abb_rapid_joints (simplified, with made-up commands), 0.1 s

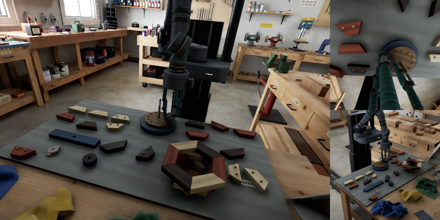R joints 54 -79 33 130 -5 20 -34, 414 0 84, 0 0 -100, 81 -59 0, 52. Torso joints 851. Base. Camera 1058 161 459, -85 -26 -47, -33 94 8
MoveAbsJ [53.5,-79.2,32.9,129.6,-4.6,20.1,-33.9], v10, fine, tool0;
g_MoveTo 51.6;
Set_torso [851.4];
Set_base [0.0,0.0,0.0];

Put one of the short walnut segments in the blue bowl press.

MoveAbsJ [53.8,-79.3,33.7,129.7,-4.5,19.1,-33.8], v40, fine, tool0;
g_MoveTo 42.8;
